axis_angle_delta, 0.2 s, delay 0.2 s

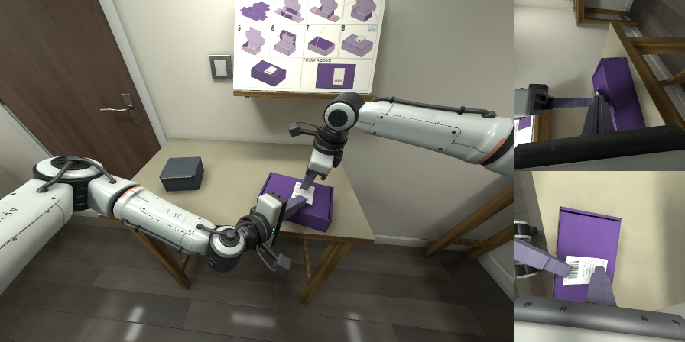R 553 -79 77, 17 10 -98, 96 -23 14, 0. L 483 -60 80, 76 -58 -29, -28 12 -95, 0. Base. Camera 152 13 459, 76 12 -65, 15 -99 0

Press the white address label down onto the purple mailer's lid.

right position: 0.0 0.0 -0.9; rotation: -0.09 1.00 0.03 0.4
left position: 0.0 0.0 0.0; gripper: 0.8
base: 0.0 0.0 0.0
